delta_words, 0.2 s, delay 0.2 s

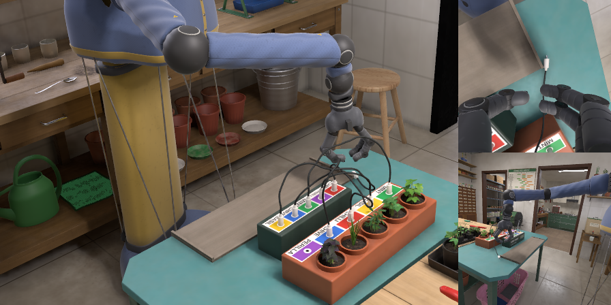R 289 997 1761, 12 99 3, 97 -12 20, 16, tips 0 -20 158, 15 18 160, -15 19 160. Base. Camera 1878, -3 47 88, 100 7 0

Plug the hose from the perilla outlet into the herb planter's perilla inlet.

R right 37 down 39 away 18 tipnear 1 ccw 1 tipleft 1 open 1t500500500i500501500m500501500 B500500500
